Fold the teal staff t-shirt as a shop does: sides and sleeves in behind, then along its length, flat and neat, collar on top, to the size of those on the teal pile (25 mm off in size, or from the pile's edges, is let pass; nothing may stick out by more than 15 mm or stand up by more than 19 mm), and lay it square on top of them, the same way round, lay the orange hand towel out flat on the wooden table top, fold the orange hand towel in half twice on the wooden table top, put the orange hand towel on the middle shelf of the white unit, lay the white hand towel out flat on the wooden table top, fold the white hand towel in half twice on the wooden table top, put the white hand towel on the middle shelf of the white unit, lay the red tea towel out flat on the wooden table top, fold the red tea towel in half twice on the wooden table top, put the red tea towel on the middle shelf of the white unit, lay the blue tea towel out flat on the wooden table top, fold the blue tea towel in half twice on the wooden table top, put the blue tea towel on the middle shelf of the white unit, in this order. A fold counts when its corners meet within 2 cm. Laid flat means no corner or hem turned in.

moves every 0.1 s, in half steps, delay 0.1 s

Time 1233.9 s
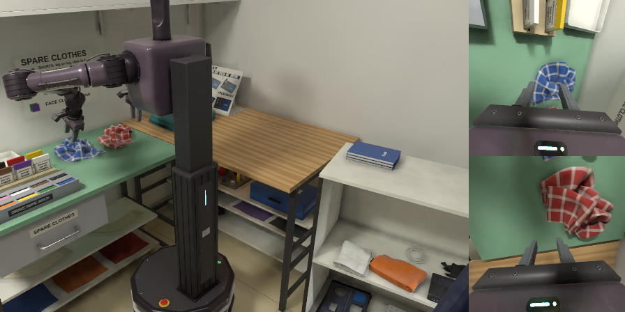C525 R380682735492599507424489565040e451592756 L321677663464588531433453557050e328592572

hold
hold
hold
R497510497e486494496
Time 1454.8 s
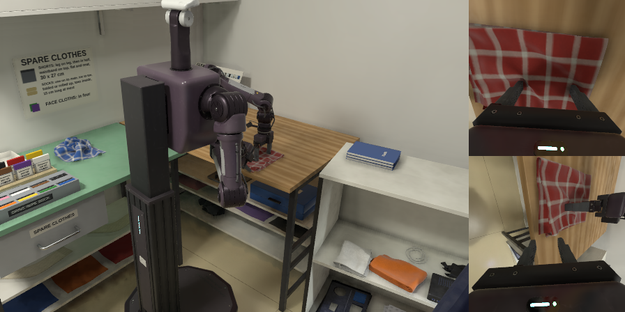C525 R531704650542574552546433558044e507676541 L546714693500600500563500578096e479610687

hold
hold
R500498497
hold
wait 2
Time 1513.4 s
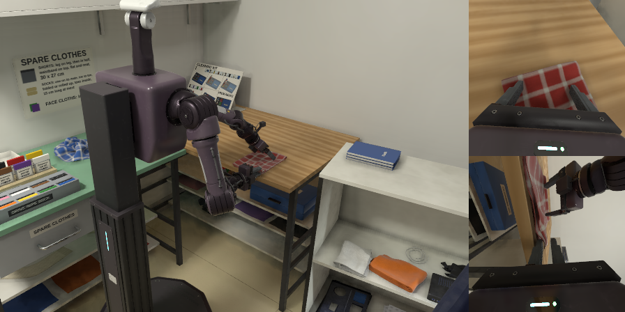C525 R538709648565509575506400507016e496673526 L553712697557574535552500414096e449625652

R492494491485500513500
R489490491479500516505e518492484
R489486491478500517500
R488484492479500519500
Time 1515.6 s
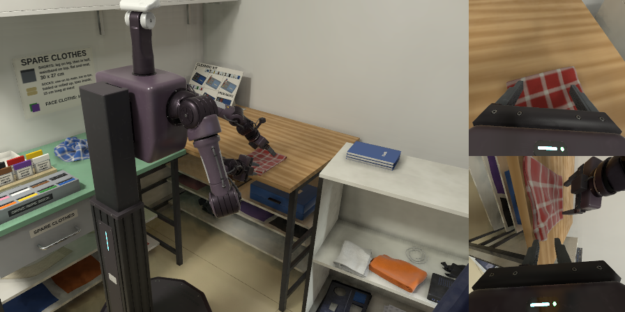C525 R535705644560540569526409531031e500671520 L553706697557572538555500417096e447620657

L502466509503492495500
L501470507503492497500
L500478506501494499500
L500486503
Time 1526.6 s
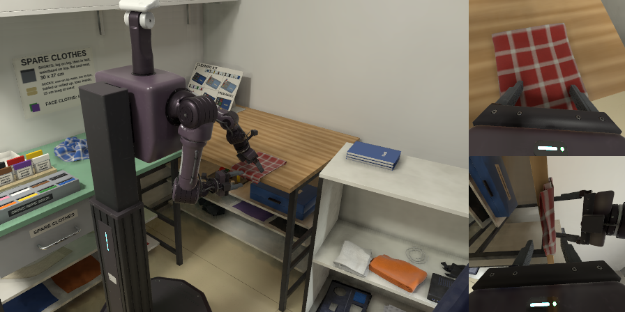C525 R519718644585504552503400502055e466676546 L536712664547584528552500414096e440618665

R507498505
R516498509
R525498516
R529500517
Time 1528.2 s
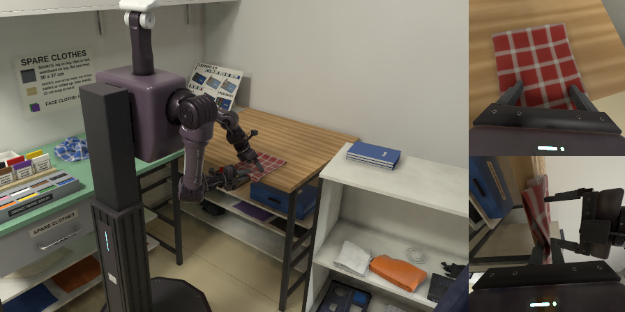C525 R527713650585504552503400502015e471676548 L536712664547584528552500414096e440618665

hold
R499498499
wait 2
L499500499
L497500497
R500500500 L496500496
R501500501500500500497 L495500494
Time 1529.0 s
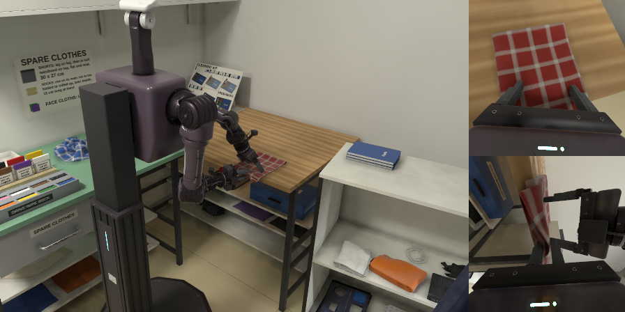C525 R527713649585503552503400502015e471676548 L536712663547584528552500415096e440618665

R503498500500500500509 L493500493
R501498499500500500508 L493500493
R500498500 L493500493
L493500493
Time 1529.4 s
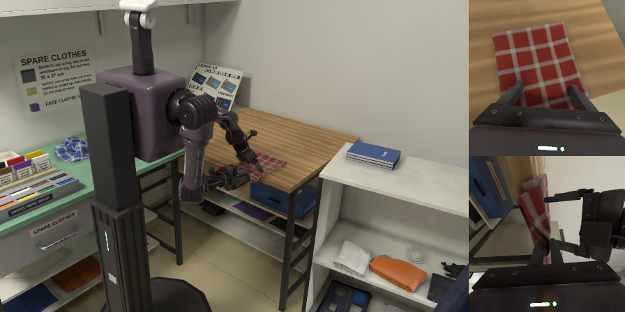C525 R528713650585504552503400502014e471676548 L535712662547584528552500415096e439618666

R500498500 L493500493
R500500500
hold
L497500497
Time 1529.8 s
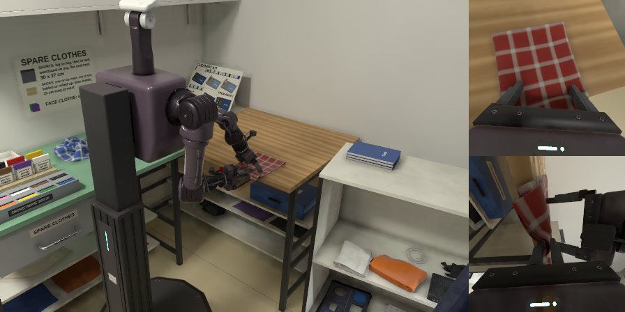C525 R528713650585504552503400502013e471676548 L534712662547584528552500415096e439618666

hold
hold
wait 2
R499502499500500500493
R499504499500500500493
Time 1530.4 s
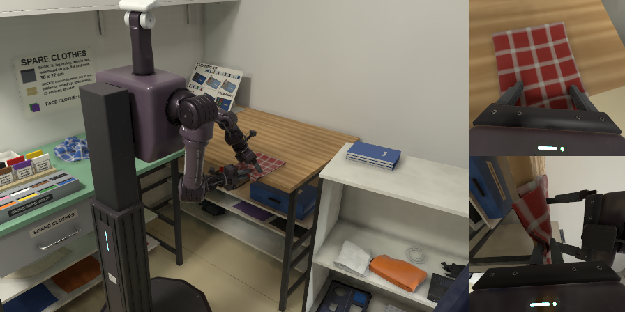C525 R528714650585504552503400502013e471676548 L534712661547584528552500414096e439618666

R500502500500500500493
hold
R499500499500500500494
hold
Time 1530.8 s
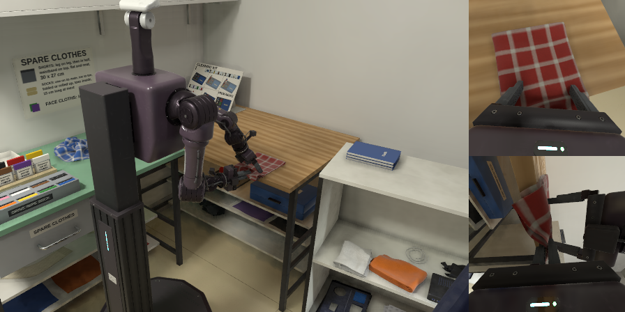C525 R528714650585504552503400502005e471676549 L534712661547584528552500414095e439618666

hold
hold
R500498500500500500490
hold
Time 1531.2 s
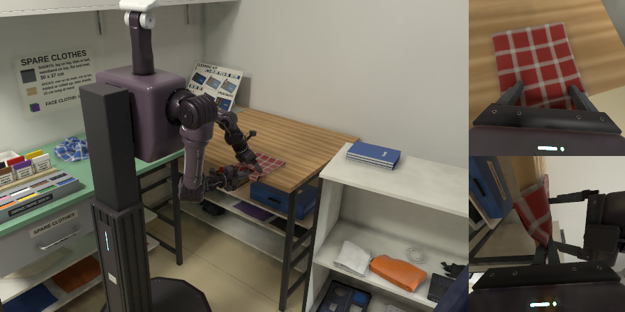C525 R528714650586504552503400502004e471676549 L534712661547584528552500414095e439618666

hold
L497494500
L497488500
L496482501
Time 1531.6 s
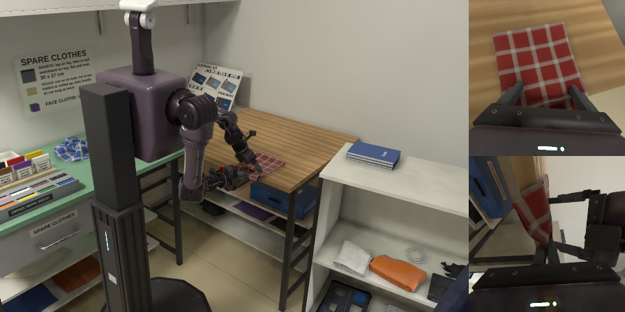C525 R528714650586504552503400502004e471676549 L534711661547584528552500414096e439617666

L494476502
L493472504
L493472507500498500492
L485474508498492504500
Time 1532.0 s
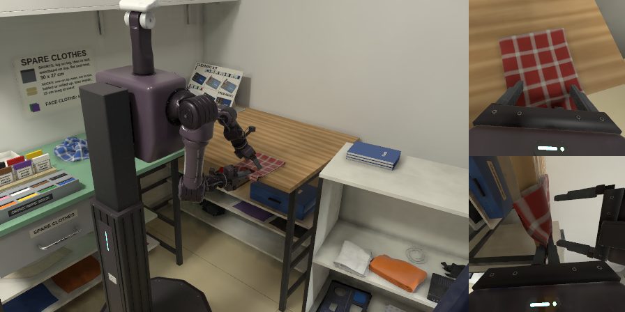C525 R528714650585504552503400502004e471676549 L533706662547584528552500415096e437614668

L480474510495486507483
L472472511494484505500e495482507
L464472516494484505492
L453472520494484508500
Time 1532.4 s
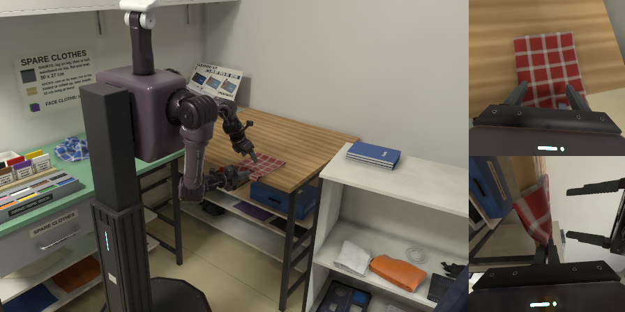C525 R528714650585504552503400502004e471676549 L527700665540587530561499421070e435610671

L448472522494482508492
L441474523494482508500
L435474526494484508492
L429472528495484507500
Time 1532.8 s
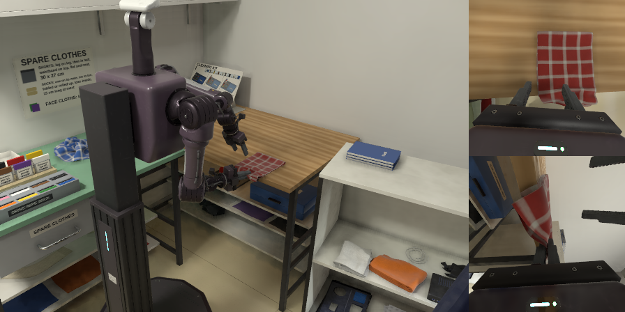C525 R528714650585504552503400502004e471676549 L514695671531590530571499430054e427607676

L427472530495484507496
L439478525494488505500
L455484519496492504500
L474492510
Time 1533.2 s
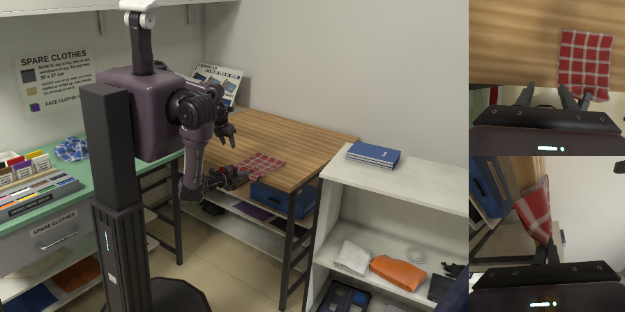C525 R528714650586504552503400502004e471676549 L500690677524593529578499437050e417605681

L493496501501498501500
L500498497
hold
R500498497
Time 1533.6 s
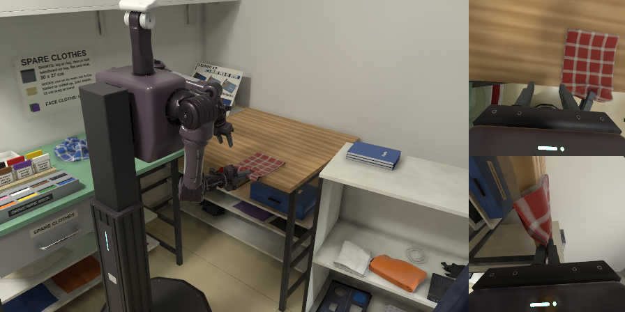C525 R528714650585504552503400502004e471676549 L500690677524593530578500438050e417604681

hold
L500500497
L501500499
hold
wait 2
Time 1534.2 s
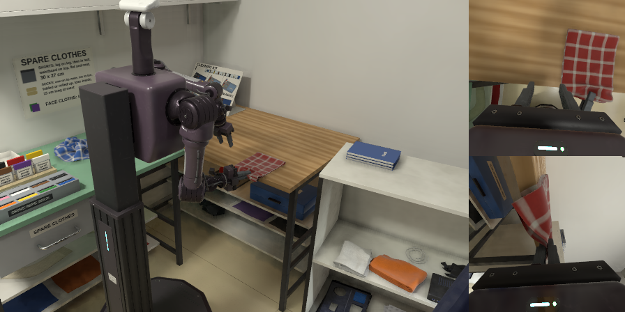C525 R528714650585504552503400502004e471676549 L500690677524593530578500438050e417604681

R500494500 L493498498499498501500
R503486503 L486498499499498501497
R505478506499500501500 L479498500499496501500
R505470506498500504500 L473498500499494501500
R509462508500500503500 L472498498499494501500
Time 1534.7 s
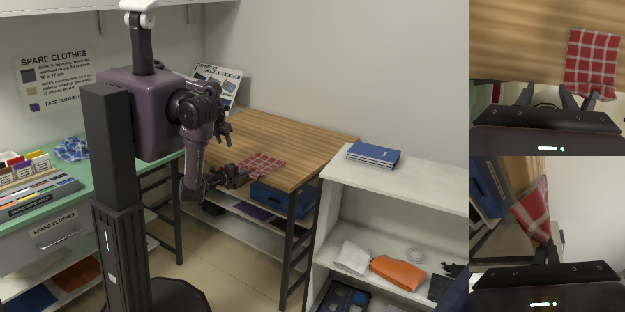C525 R529710651585506552504400503004e472677547 L496690678522593529580500440047e415604682

R509466508498500504500 L470498500499494501500
R508466506498500504500 L472500498499496501500
R507464505498500504500 L472500498499494501497
R507462505497498503500 L470500497499494501500e486490505
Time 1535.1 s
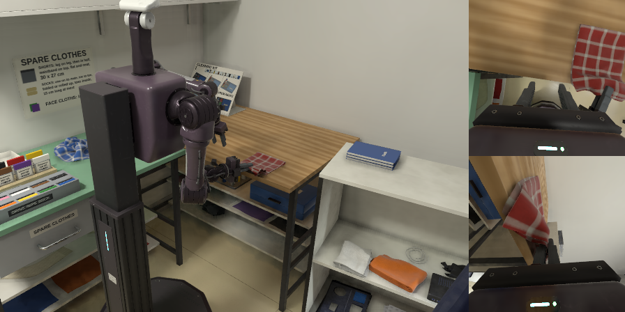C525 R531703653585508552507400505004e474677546 L491690678520594529582500443044e410604683

R508460503497498503500 L471498494499494501500e488482505
R508456503498498504500 L471498494497492503500e488490505
R508454506498496504500 L469500492497492503500e490490504
R508452506e510502499 L468502491497492503500e489488502
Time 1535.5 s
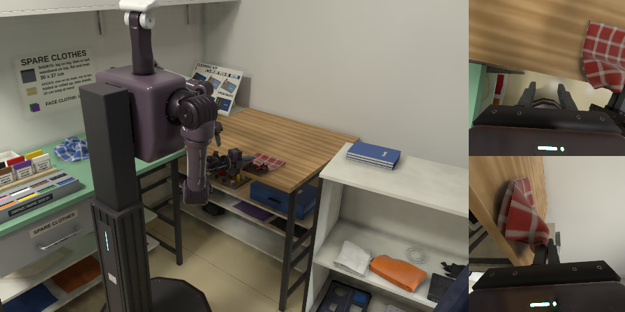C525 R532694654584512553510401507004e476677544 L484690677517594528585500448044e407601684

R510452505500496503500e517500501 L468500491497492503497e489486502
R510450505498496504500e520500501 L468500491496490501500e487490503
R508450503497496503500 L469502490496490501500
R507450502500496503500 L472502490497492503500
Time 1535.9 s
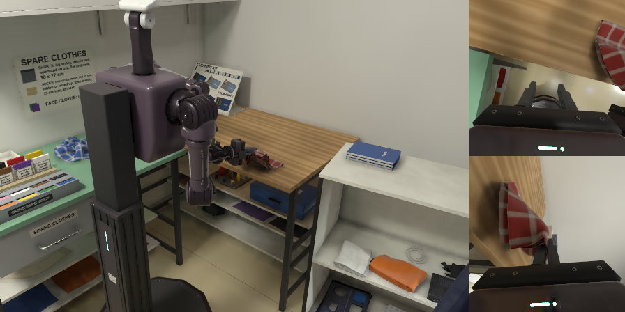C525 R535683656582515555512401509004e479677544 L476690675514595526589499454044e403599685

R506450500500496503500 L474502491497492503500e493492501
R506450498497496503500 L475502490499492501500e497484500
R504452496497496503500 L476502492499494501500e494484500
R503456495500494503500 L476502492497494503500
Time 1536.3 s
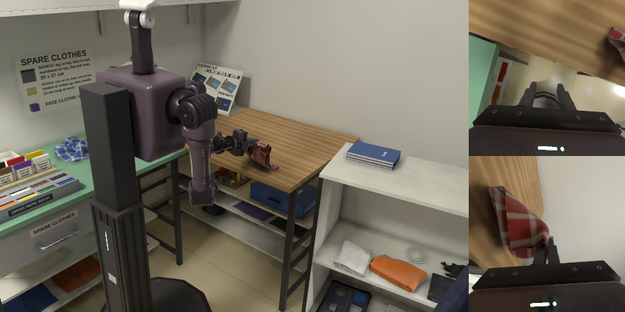C525 R536673656580518557514402511004e481677544 L471691674512596525591500459041e402597685

R502454496501494501500 L479500492497492500500
R500454497499494501500 L479500492499494501500
R500454497499494501500 L481500493499494501500
R502456496499494501500 L482502492499494501500
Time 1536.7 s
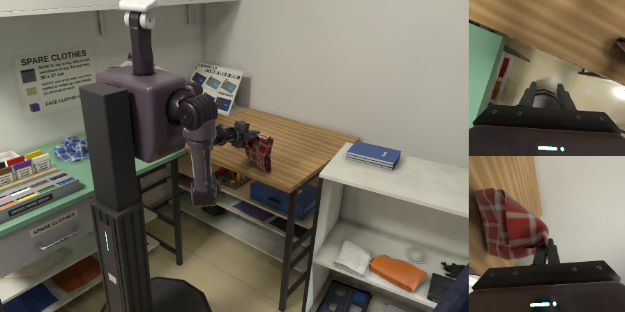C525 R536664656577519561515402512004e483677544 L467692673510597524593500463041e399597685

R502458496499494501500 L484502491499494501500e497492500
R502464496499494501500 L488502492499494501500e501482499
R502474496501496501500 L493500495e501484499
R500486497 L495500497
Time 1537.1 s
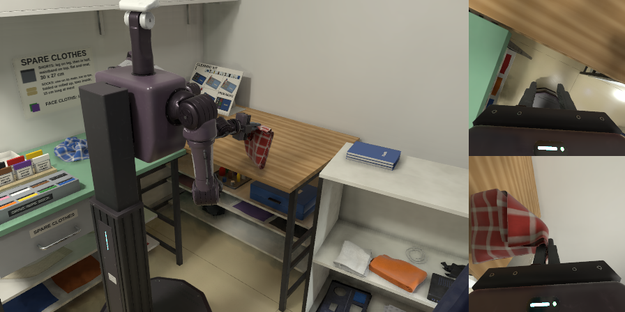C525 R537656656574521564515402514004e484677545 L464692672508597523595500468041e399594685

R499494499500500500500
L499498499
hold
R500500497
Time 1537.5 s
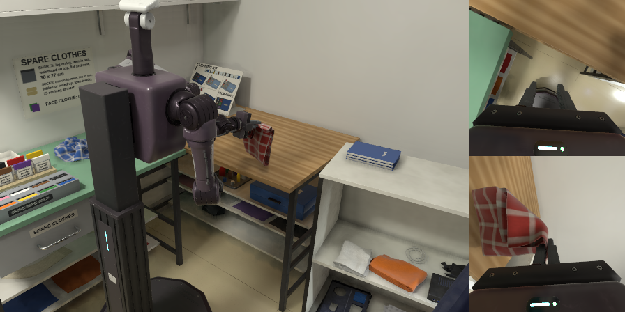C525 R537654656574521564515402514004e484677546 L463692671508597523595500468041e399594685

hold
hold
hold
hold
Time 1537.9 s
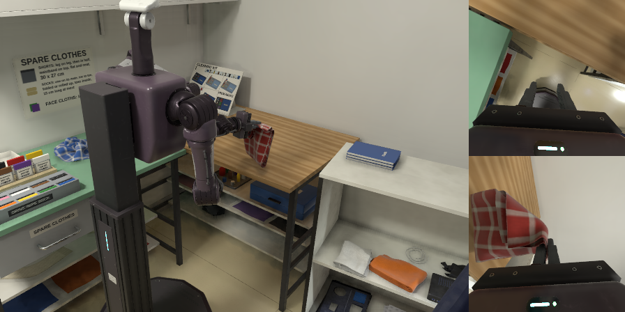C525 R537655656574521564515402514004e484677545 L463692671508597523595500468041e399594685

hold
hold
hold
hold
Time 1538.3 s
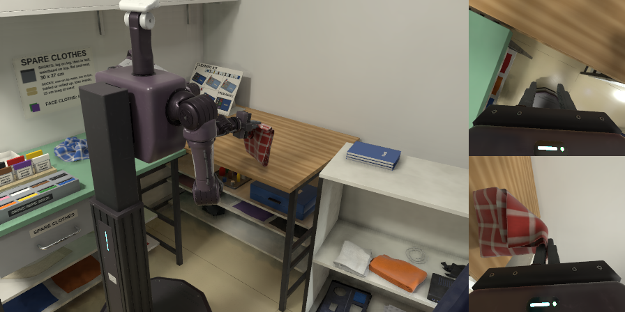C525 R537655656574521564515402514004e484677545 L463692671508597523595500468041e399594685

hold
B498496500
B493487500
B485475500
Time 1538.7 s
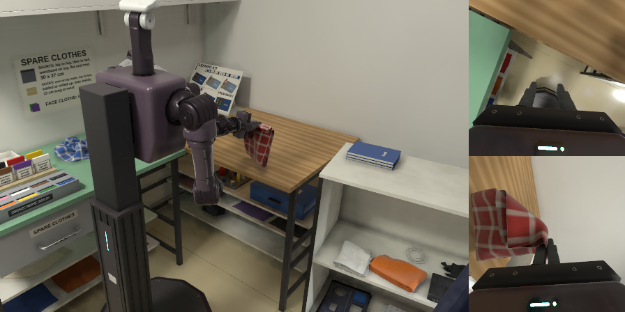C525 R537655655574521564515402514004e485677543 L464693671508597523595500468041e400594683

B479463500
B474454500
R502498490 B471450500
B470449500
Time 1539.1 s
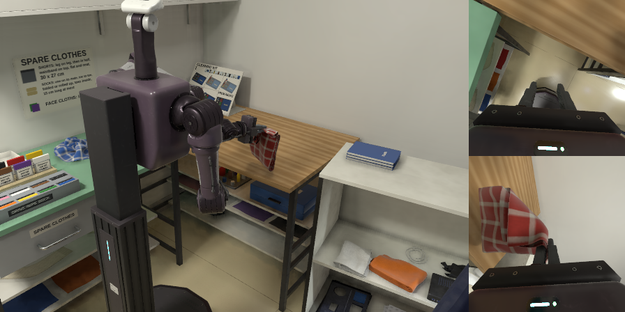C525 R545655636574521564515402514004e493677522 L471692652508597523595500468041e408594663

B472452500
B476458500
B481466500
B487477500
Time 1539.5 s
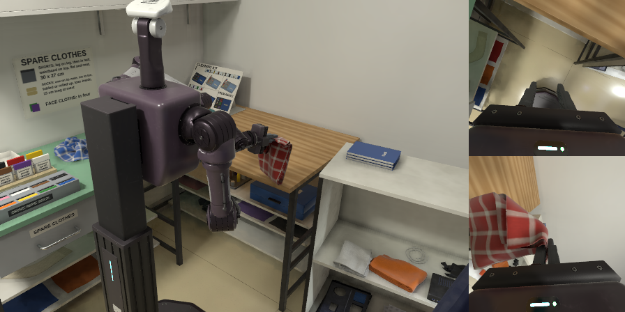C525 R554655612574521564515402514004e501677502 L481692628508597524595500468041e416594642

B494489500
B499494500
L494502505499498499500 B500487501
B500475502
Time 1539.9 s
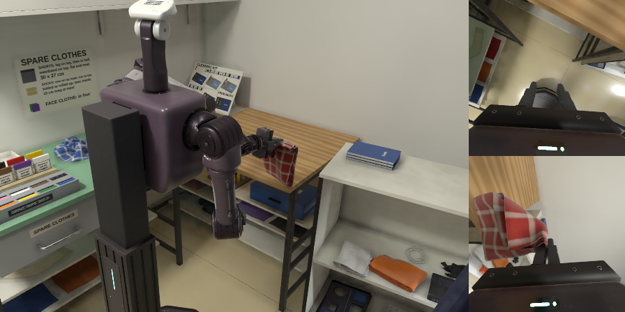C525 R555655610574521564515402514004e504677498 L482692625508597523595500468041e418594638

B499464503
B498454504
B498447504
B498442505
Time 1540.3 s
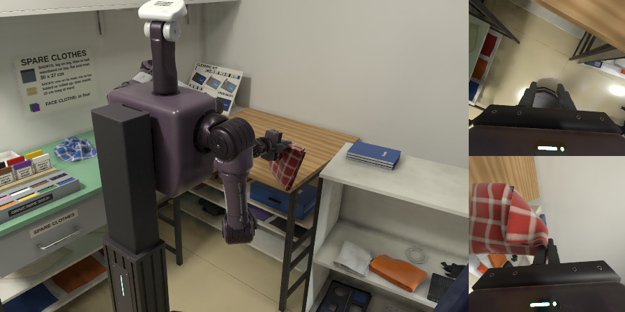C525 R570655597573521565515402514004e519677486 L497692612508597523595500469041e432594625

B498439505
B498437505
B499438505
B499442505
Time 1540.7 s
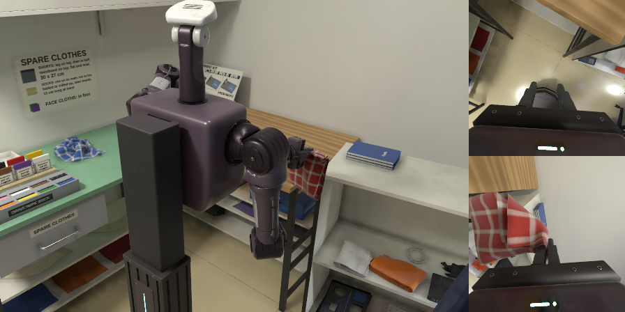C525 R587655584572521566515402514004e541677470 L514692598507597523596500471041e451594607

L500498497 B498447505
B498454504
B499463503
B499473502
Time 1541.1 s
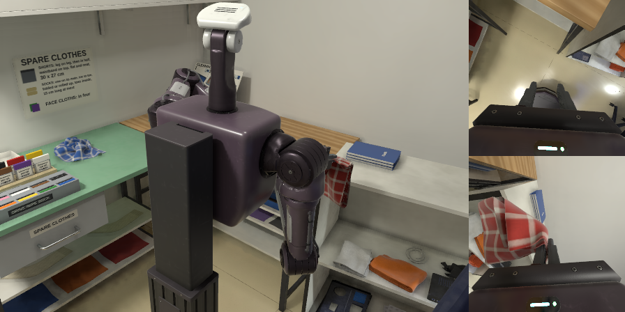C525 R604655571571521567515402514004e557677458 L530692584507597524596500472041e466594594

B499484501
hold
hold
hold
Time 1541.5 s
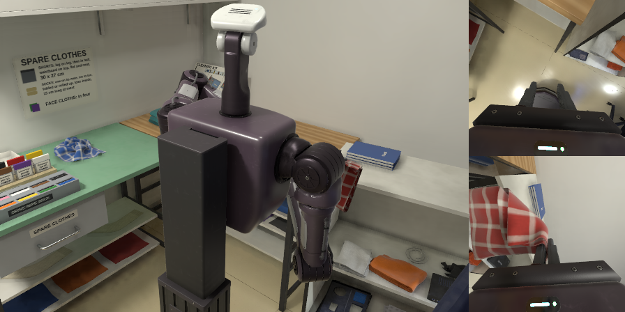C525 R608655568571521567515402515004e560677455 L534692580507597524596500472041e468594591

hold
hold
hold
hold
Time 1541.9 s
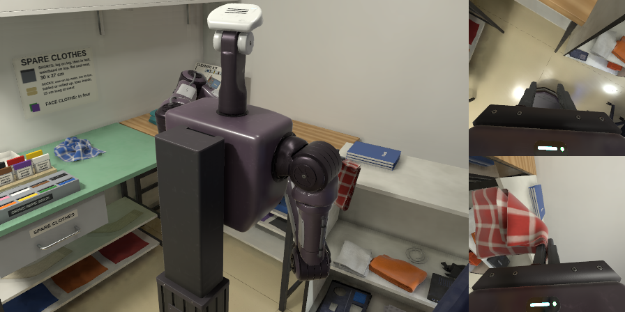C525 R608655568571521567515402515004e560677455 L534692581507597524596500472041e468594592

R499502499 L499502499
R499506499e501508504 L499508499e500510500
R499514499e501516504 L499514499e500518500
R500520497e501524504 L499520499e500522500
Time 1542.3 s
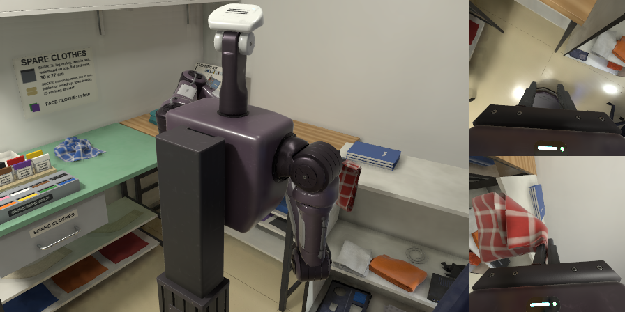C525 R608656568571521567515402515004e560679455 L534694580507597523596500472041e468596592

R500524497e501528504 L500524497e501528499
R500530497e501534504 L500530497e503534500
R499538499e500538503 L500538497e503540500
R499544499e500540500 L499544499e503544500
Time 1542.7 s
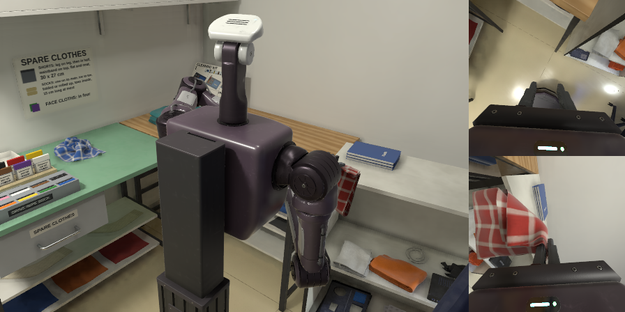C525 R608663568571521567515402514004e560686455 L534700580507597524596500472041e469604591

R500548497e502540496 L499548499e503546500
R500546497e501540499 L499546499e503544500
R500542497e501540501 L500542497e503544500
R499538496e500540503 L501536499e500542500
